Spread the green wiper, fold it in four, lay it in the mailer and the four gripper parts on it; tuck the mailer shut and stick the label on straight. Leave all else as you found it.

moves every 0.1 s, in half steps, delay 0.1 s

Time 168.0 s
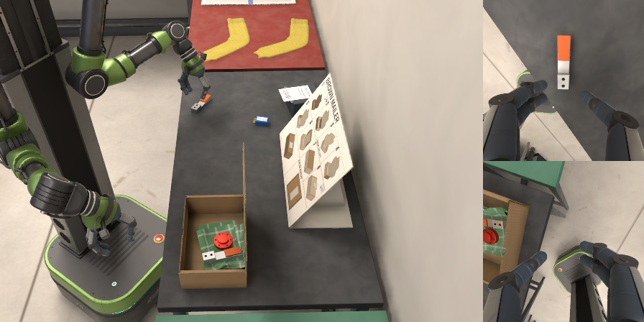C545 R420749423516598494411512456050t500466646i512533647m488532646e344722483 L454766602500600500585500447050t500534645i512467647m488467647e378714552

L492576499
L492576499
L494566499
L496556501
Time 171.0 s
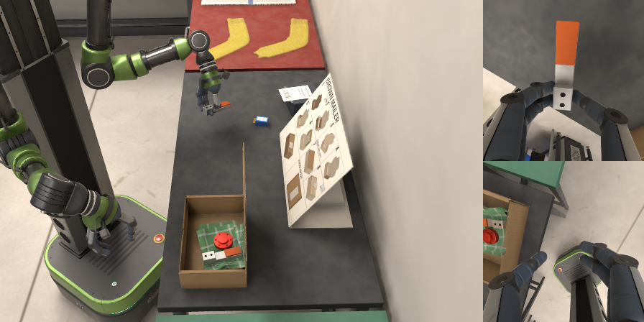C545 R420749423516599494411512456050t500466646i512533647m488532646e344722483 L469762571489599488559497420020t500518644i512481646m488481646e382719572

L496446324490534500500
L485448322494530495500
L481452323495526493500
L479458321498524490500
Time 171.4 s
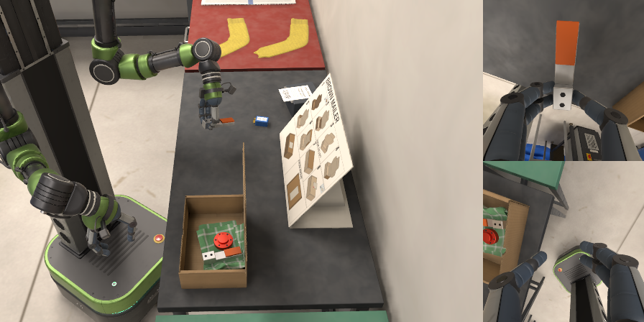C545 R420749423516599494411512456050t500466646i512533647m488532646e344722483 L470754543486598486541493409020t500518644i512481646m488481646e388720580

L481464320499524488500
L484474318501522487500
L488484316502522486500
L495498315504522485500
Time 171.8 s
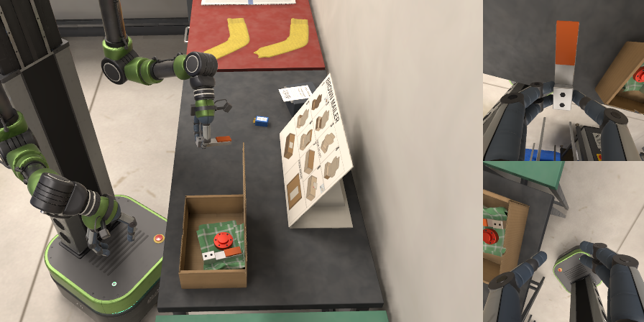C545 R420749423516599494411512456050t500466646i512533647m488532646e344722484 L468748514489599489528492404020t500518644i512481646m488481646e400721580

L503512317507522485500
L512534323508522487500
L517556334509520489500
L521578360506518491500
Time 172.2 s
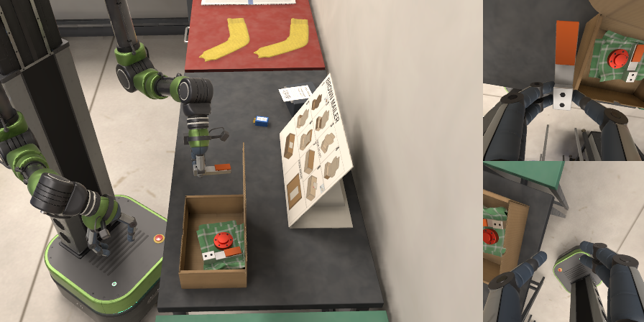C545 R420749423516599494411512456050t500466646i512533647m488532646e344722484 L468749484496600495515495401020t500518644i512481646m488481646e414720567

L522592389505514494500
L519604423504510495500
L514608451502506496500t500479491i500522491m500520492
L508602477
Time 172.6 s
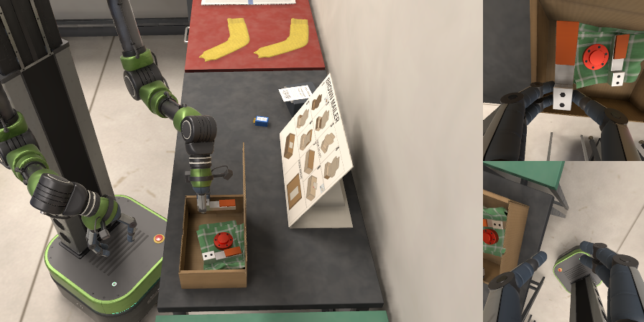C545 R420749423516599494411512456050t500466646i512533647m488532646e344722484 L472763463499600500506500400020t500518644i512481646m488481646e422716552

L504586492499502498500
L503556500
L501528502
hold
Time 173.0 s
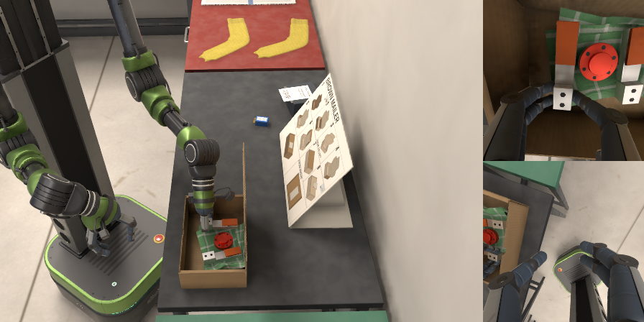C545 R420749423516598494411512456050t500466646i512533647m488532646e344722484 L473777460500600500504500400020t500518644i512481646m488482646e424715549

hold
hold
L500500503t500484494i500517494m500515495
Lt500495498i500506498m500505498
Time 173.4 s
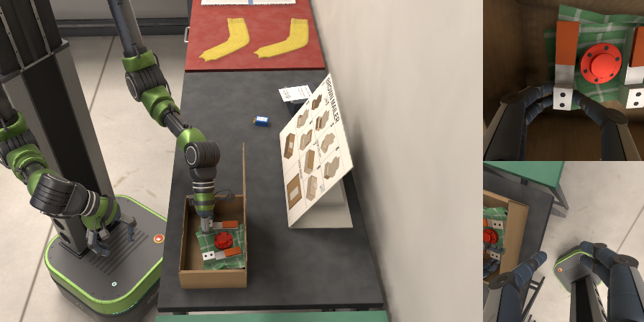C545 R420749423516598494411512456050t500466646i512533647m488532646e344722484 L473780460500600500504500400020t500518644i512481646m488481646e424715549

Lt500501500i500499500m500499500
Lt500502500i500498500m500498500
Lt500502500i500497500m500497500
Lt500503500i500496500m500496500
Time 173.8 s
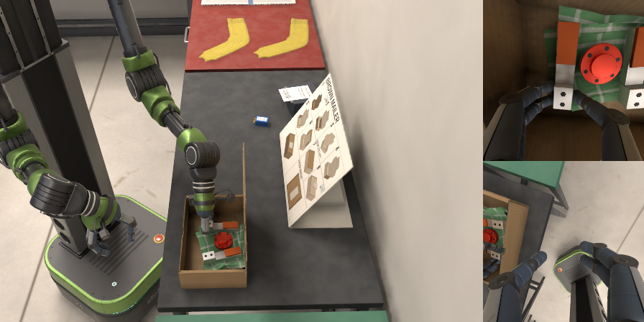C545 R420749423516598494411512456050t500466646i512533647m488532646e344722484 L473780460500600500504500400024t500521645i512479647m488480646e424715549

Lt500506500i500495500m500494500
hold
Lt500504501
Lt500502501
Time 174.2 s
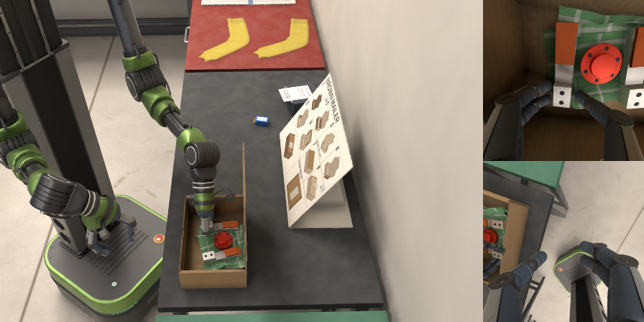C545 R420749423516598494411512456050t500466646i512533647m488532646e344722484 L473780460500600500504500400035t500526645i512474647m488474646e424715549

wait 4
L498496501
hold
hold
hold
L500460503
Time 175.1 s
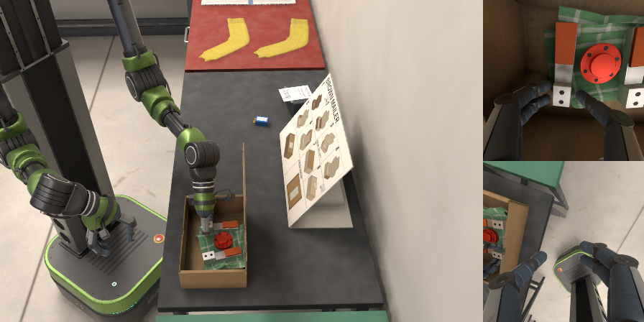C545 R420749423516598494411512456050t500466646i512533647m488532646e344722484 L473780460500600500504500400037t500528646i512474647m488473646e424715549

L496420505
L490388514499496496500
L480380527501492492500t500504500i500496500m500496500
L474390550504488488500t500509500i500491500m500492500
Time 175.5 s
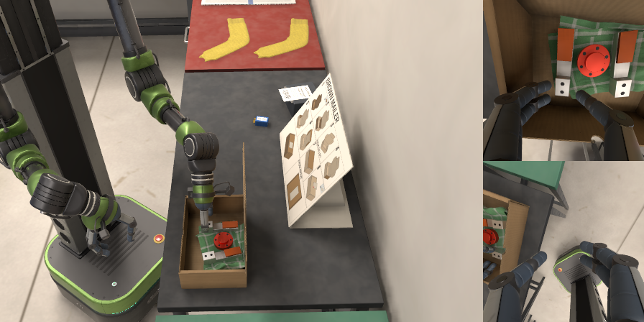C545 R420749423516599494411512456050t500466646i512533647m488532646e344722484 L473770460501600500505499400037t500528646i512474647m488473646e423716550

L475410572503486483500t500508500i500492500
L489444603503486480500
L508478626501484477500
L534514642501486477500
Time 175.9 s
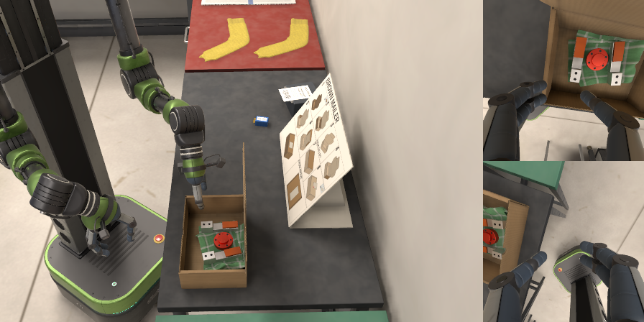C545 R420749423516598494411512456050t500466646i512533647m488532646e344722484 L469754470509600501512500401052t500535646i512466647m488466646e416719558

L554540650499486478500
L570556649499488481500
L578564646497490482500
L582566645498492484500
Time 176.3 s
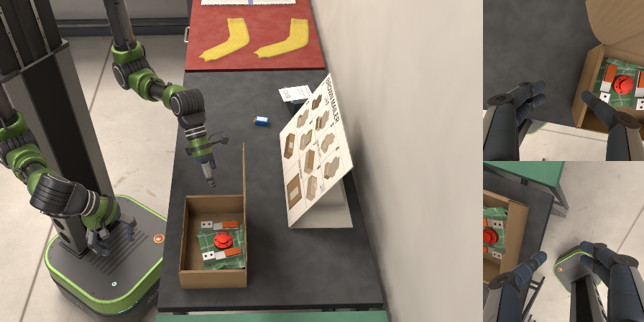C545 R420749423516598494411512456050t500466646i512533647m488532646e344722484 L475757491520598501518498402053t500536646i512465647m488466646e407722575

L582562645499494488500
L583554649
L583540652500502497500
L582526658502508503500
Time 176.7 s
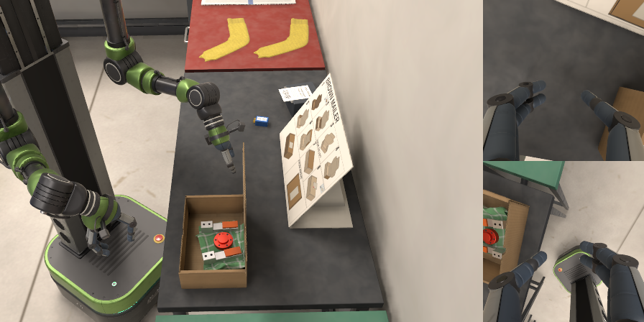C545 R420749423516598494411512456050t500466646i512533647m488532646e344722484 L491769517527596501523495403053t500536646i512465647m488466646e399721581

L578510660503514508500
L575492662505522514500
L568476663505528518500
L563464659506534523500
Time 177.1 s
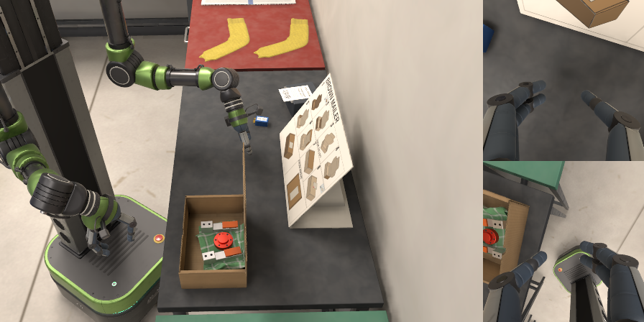C545 R420749423516598494411512456050t500466646i512533647m488532646e344722484 L504772543524597500516496401053t500536646i512465647m488466646e403722578

L555458652506538525500
L547458633506536525500
L536464614504534524500
L529478590505530521500
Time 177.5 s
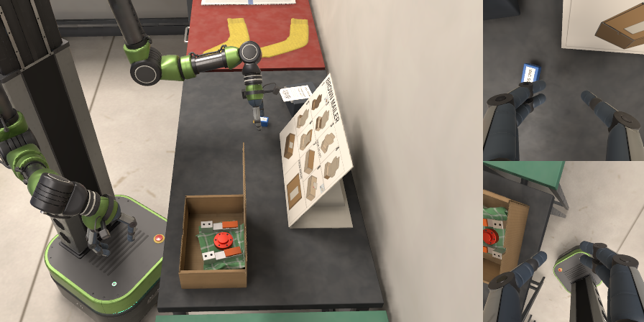C545 R420749423516598494411512456050t500466646i512533647m488532646e344722484 L513767568512599499497499400053t500536646i512465647m488466646e422720579

L522492570503526518500
L514500544504518512500
hold
hold
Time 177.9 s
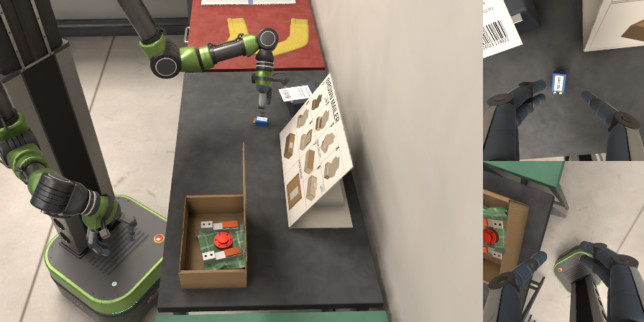C545 R420749423516598494411512456050t500466646i512533647m488532646e344722484 L518765581501600499482499402053t500536646i512465647m488466646e435716583

hold
L497498500500500500500
L497498500
L496512501
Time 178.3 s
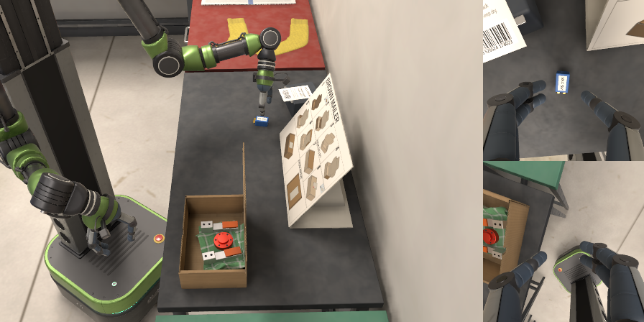C545 R420749423516598494411512456050t500466646i512533647m488532646e344722484 L518765582500600500480500402053t500536646i512465647m488466646e436716584

L492540503
L489564505
L489574505
L491570504
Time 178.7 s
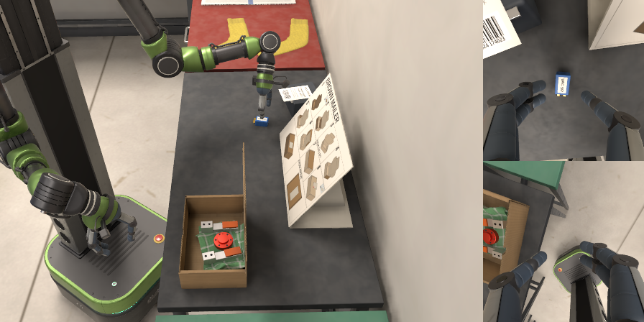C545 R420749423516599494411512456050t500466646i512533647m488532646e344722484 L517770582500600500480500402053t500536646i512465647m488466646e436716584

L492560503
L494544502
L497526500
L497510500
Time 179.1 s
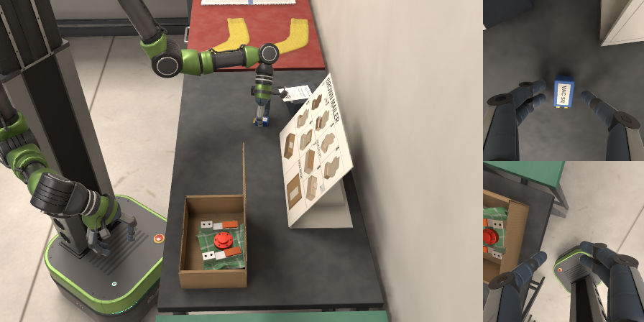C545 R420749423516599494411512456050t500466646i512533647m488532646e344722484 L516781583500600500480500402053t500536646i512465647m488466646e435716584

hold
Lt500492500i500509500m500508500
Lt500488500i500512500m500512500
Lt500488500i500512500
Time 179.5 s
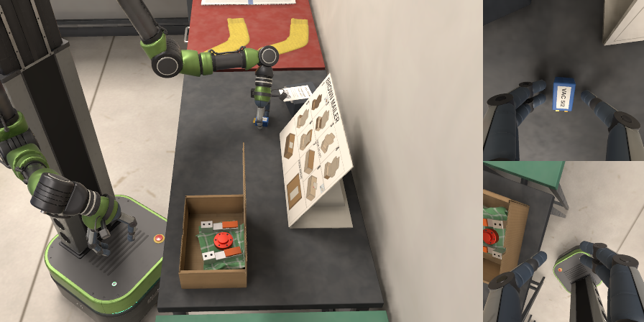C545 R420749423516599494411512456050t500466646i512533647m488532646e344722484 L516782583500600500480500402051t500535646i512466647m488466646e435716584

Lt500488500i500512500m500512500
Lt500497500i500502500m500501500
Lt500490496i500508497m500507498
Lt500481492i500515494m500514495
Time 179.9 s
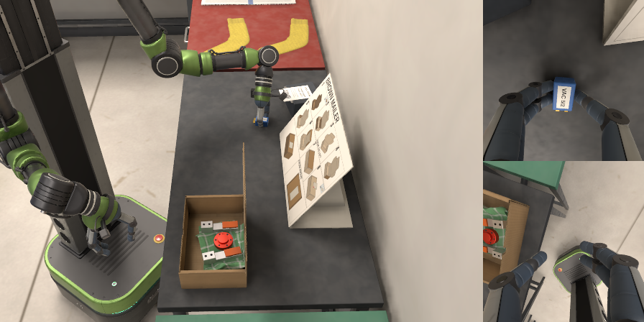C545 R420749423516599494411512456050t500466646i512533647m488532646e344722484 L516782583500600500480500402027t500523646i512478647m488478647e435716584

Lt500475488i500520492m500520493
Lt500478490
Lt500478490i500520492
hold
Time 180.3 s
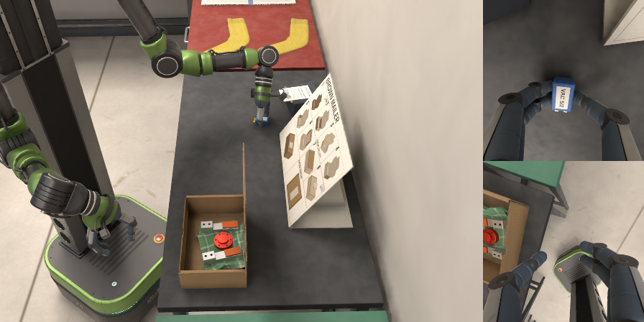C545 R420749423516599494411512456050t500466646i512533647m488532646e344722484 L516782583500600500480500402024t500520644i512479646m488479646e435716584

Lt500479491m500520493
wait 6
L495474496
L490450490
L476436470502498499500
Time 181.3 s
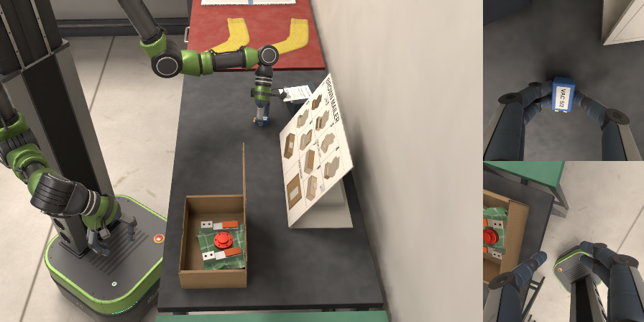C545 R420749423516599494411512456050t500466646i512533647m488532646e344722484 L516780582500600500480500402024t500520644i512479646m488479646e435716584

L459438448503496498500
L437448417503494498500
L420454393503492498500
L406462370503492498500
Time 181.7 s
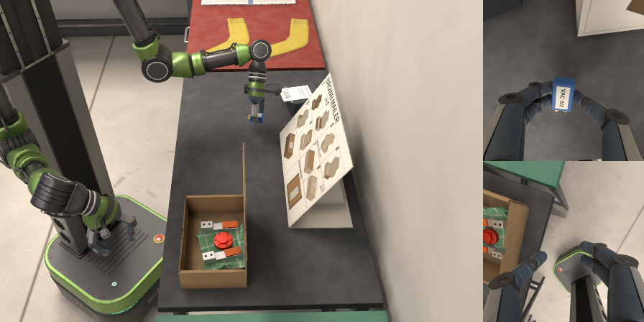C545 R420749423516599494411512456050t500466646i512533647m488532646e344722484 L509771573501600502483502402024t500520644i512479646m488479646e428719581

L400468358500492497500
L400474351500492497500
L402476347498490497500
L407478343498492497500
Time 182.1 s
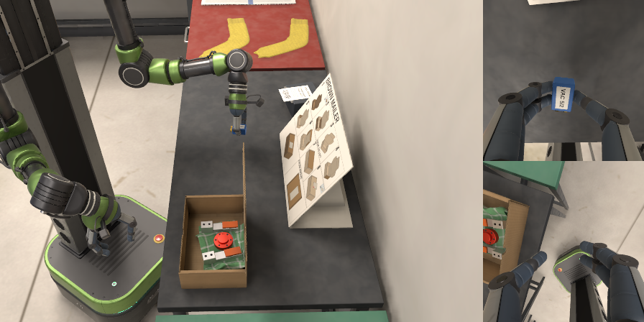C545 R420749423516599494411512456050t500466646i512533647m488532646e344722484 L494766550503600504487504401024t500520644i512479646m488479646e411721577

L413478341495492496500
L418476338497494495500
L424474336495494493500
L433470332
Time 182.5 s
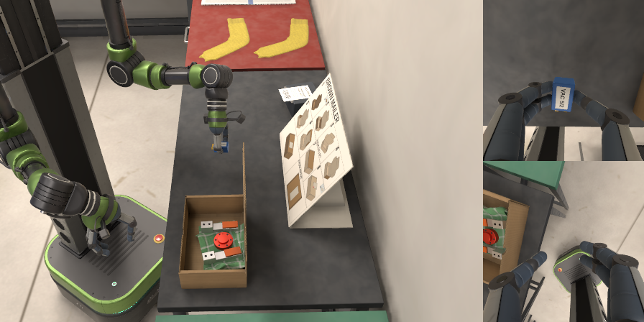C545 R420749423516599494411512456050t500466646i512533647m488532646e344722484 L480762524505600503492504400024t500520644i512479646m488479646e403722578

L441466329497496492500
L453462325498496494500
L463460323501496494500
L477464321500496497500
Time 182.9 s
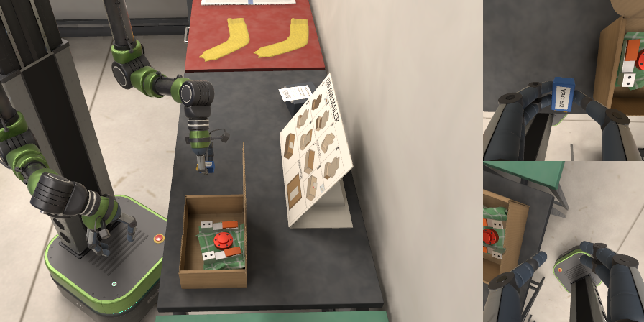C545 R420749423516599494411512456050t500466646i512533647m488532646e344722484 L471757496509600503494504400024t500520644i512479646m488479646e408722574

L487472318500494500500
L501490324498492504500
L510512334495490511500
L517542361494490512500
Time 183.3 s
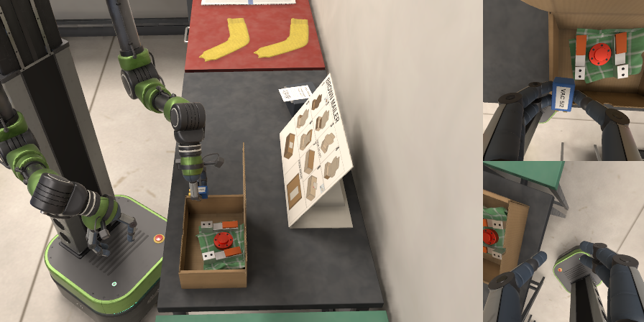C545 R420749423516599494411512456050t500466646i512533647m488532646e344722484 L469754467508600505498505400024t500520644i512479646m488479646e418718556

L519568391492490513500
L517592430492492510500
L514606458493494507500
L509604481t500480492i500521492m500521492
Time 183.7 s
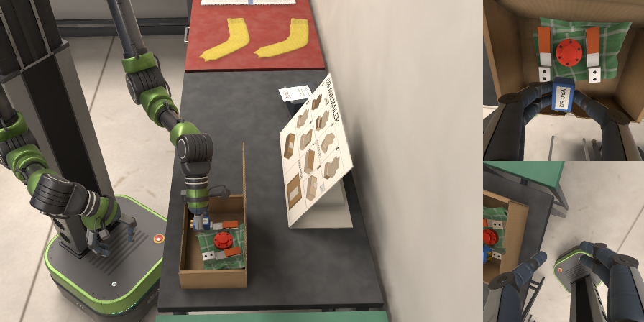C545 R420749423516599494411512456050t500466646i512533647m488532646e344722484 L471765449501600502503502400024t500520644i512479646m488479646e426711541

L507590495
L503558500
L501530504
hold
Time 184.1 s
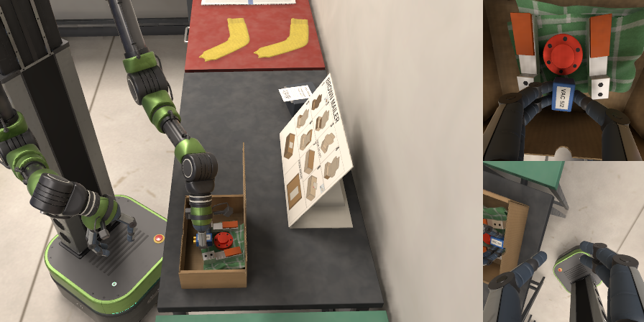C545 R420749423516598494411512456050t500466646i512533647m488532646e344722484 L472779447500600501504501400024t500520644i512479646m488479646e428709538

hold
hold
hold
hold
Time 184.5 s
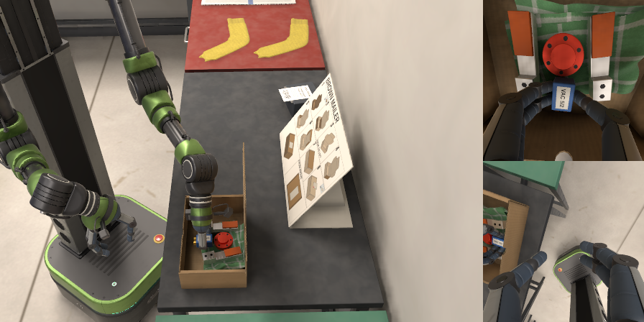C545 R420749423516598494411512456050t500466646i512533647m488532646e344722484 L472779447500600501504501400024t500520644i512479646m488479646e428710538

hold
L501500504
hold
hold
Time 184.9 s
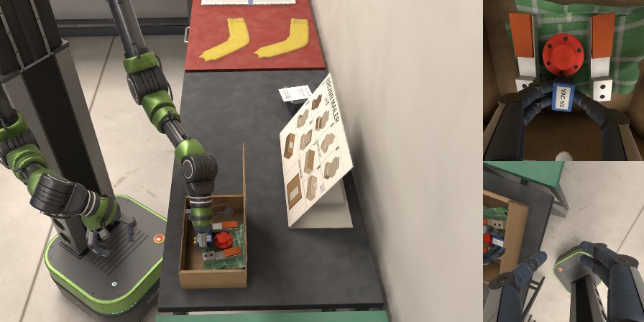C545 R420749423516598494411512456050t500466646i512533647m488532646e344722484 L472779447500600501504501400024t500520644i512479646m488479646e428710538

hold
Lt500483494i500516494m500517494
Lt500494498i500506498m500507498
Lt500501500i500499500m500499500
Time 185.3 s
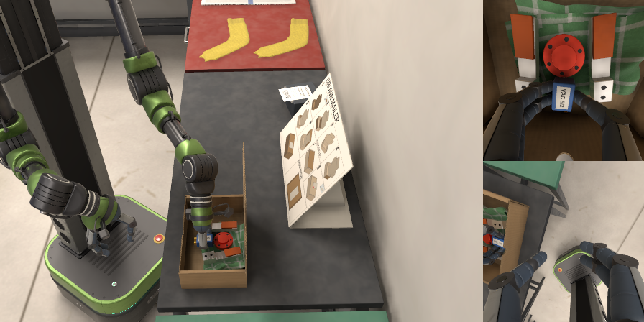C545 R420749423516598494411512456050t500466646i512533647m488532646e344722484 L472780447500600501504501400024t500520644i512479646m488479646e428710538

Lt500502500i500498500m500498500
Lt500502500i500497500m500496500
Lt500503500i500496500m500496500
Lt500506500i500494500m500495500
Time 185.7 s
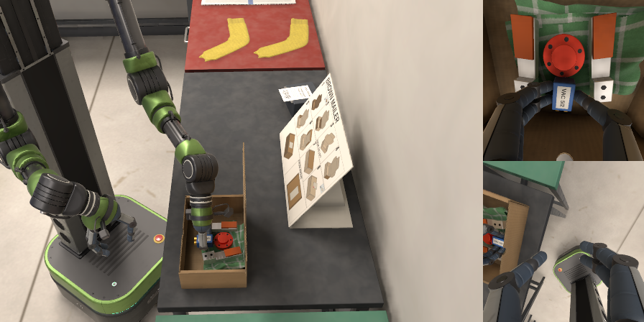C545 R420749423516598494411512456050t500466646i512533647m488532646e344722484 L472780447500600501504501400030t500523645i512477646m488476646e428710538

Lm500496500
hold
Lt500502500m500498500
Lt500501501
Lt500501501
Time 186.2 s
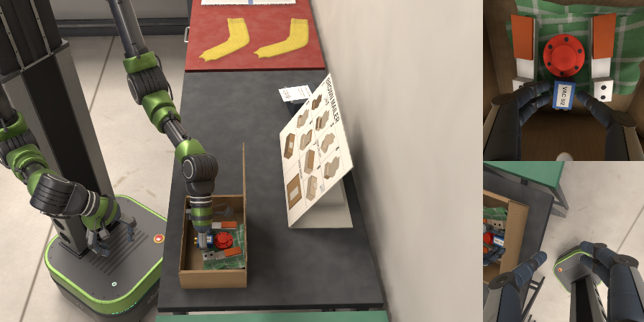C545 R420749423516598494411512456050t500466646i512533647m488532646e344722484 L472779447500600501504501400040t500529645i512472646m488472646e428710538

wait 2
L498460501
L497420502499502498500
L489388508498510494500
L475384517496522488500t500504500i500496500m500496500
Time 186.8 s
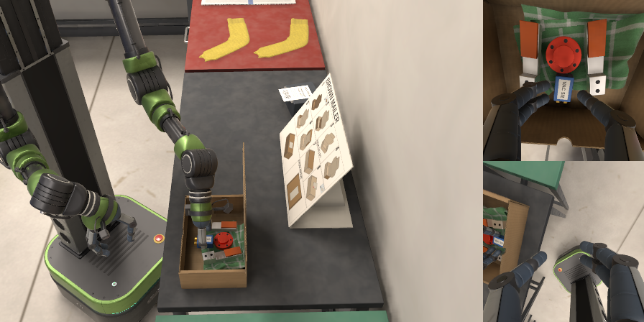C545 R420749423516599494411512456050t500466646i512533647m488532646e344722484 L472775447500600500504500400042t500530646i512471646m488471646e427710539

L461404532495540482500t500507500i500493500m500493500
L456430548493554480500
L468456566492560486500
L489470581489560495500
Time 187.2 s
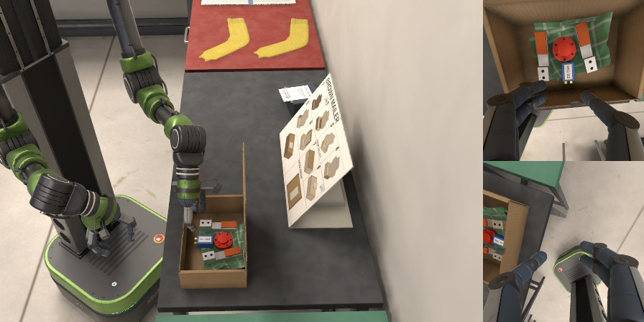C545 R420749423516598494411512456050t500466646i512533647m488532646e344722484 L466757452510599496481498402053t500536646i512466646m488465646e423714545

L511476595486562505500
L523478599483560507500
L520482574486546508500
L510490542
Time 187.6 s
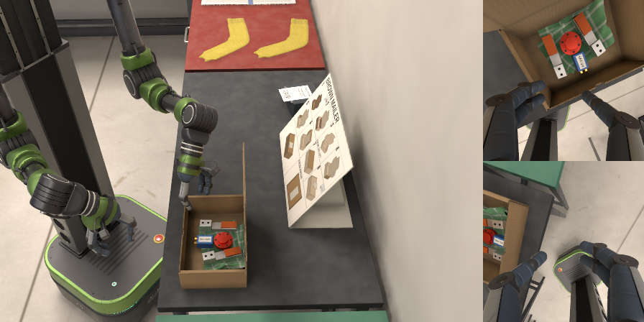C545 R420749423516598494411512456050t500466646i512533647m488532646e344722484 L467754465507599487453491412055t500537646i512465646m488464646e421718556

hold
hold
hold
hold
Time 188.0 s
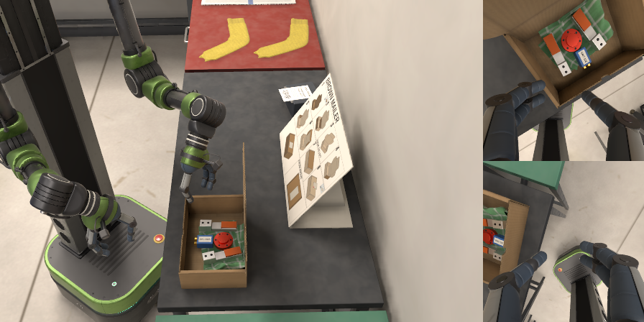C545 R420749423516598494411512456050t500466646i512533647m488532646e344722484 L468752470503598482443487419055t500537646i512465646m488464646e421718558

B500498502
B501492507
B501484514
B502474522
